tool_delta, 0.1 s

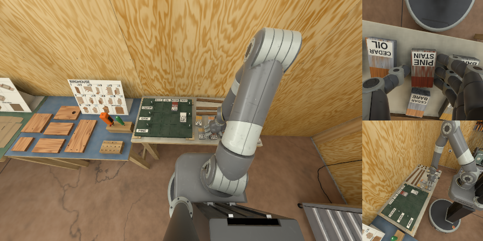R 249 854 379, 0 100 0, -100 0 -9, 54, tips 0 -40 176, 30 37 178, 0 38 178, -30 38 178. Base. Camera 879, 0 87 50, 100 0 0

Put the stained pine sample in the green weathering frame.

R500500500500500500491t500505500i500495500m500495500r500495500 B500500500
